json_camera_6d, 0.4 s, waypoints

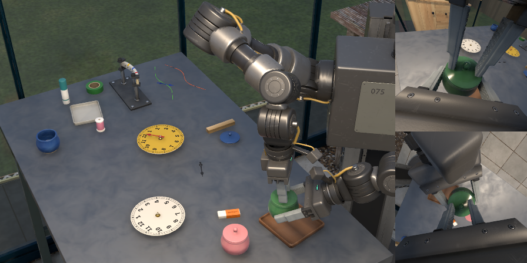R 209 147 1495, 16 80 57, -26 60 -76, 32. L 207 185 1525, -84 32 44, 18 -61 78, 73. Camera 1244, -3 -79 -61
{"right": {"position": [0.209, 0.147, 1.495], "rotation": [0.952, 0.031, -0.305, -0.263, 0.595, -0.759], "gripper": 0.032}, "left": {"position": [0.207, 0.185, 1.525], "rotation": [-0.514, -0.729, -0.452, 0.177, -0.606, 0.776], "gripper": 0.073}}

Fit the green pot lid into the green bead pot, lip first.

{"right": {"position": [0.206, 0.117, 1.476], "rotation": [0.952, 0.031, -0.305, -0.263, 0.595, -0.759], "gripper": 0.032}, "left": {"position": [0.207, 0.185, 1.524], "rotation": [-0.514, -0.729, -0.452, 0.177, -0.606, 0.775], "gripper": 0.063}}
